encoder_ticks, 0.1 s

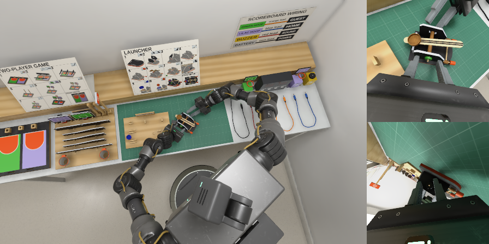R joints 24 47 -50 73 -42 26 -32, 481 -271 46, 27 83 -49, -72 -17 -67, 28. L joints 48 3 -88 74 -31 -22 -126, 454 -160 47, 15 -64 -75, -98 -22 -1, 44. Torso joints 904. Base. Camera 177 57 1385, 21 -19 -96, -67 -74 0
2323,2585,1480,2881,1575,2346,1686,28,2591,2080,1043,2890,1696,1792,611,44,904,0,0,2048

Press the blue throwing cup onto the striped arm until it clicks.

2321,2620,1488,2926,1581,2334,1669,28,2606,2116,1057,2958,1667,1772,643,45,904,0,0,2048
